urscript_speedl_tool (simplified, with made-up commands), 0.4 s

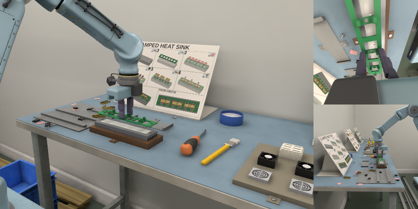R -85 266 816, -1 100 0, -54 -1 -84, 28. Base. Camera 335, 0 28 96, 100 -2 0

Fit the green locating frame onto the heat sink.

speedl(in_tool([0.006, 0.017, 0.012, 0.02, 0.01, 0.01]), a=5)
rq_move(176)
set_base([0.000, 0.000, 0.000])
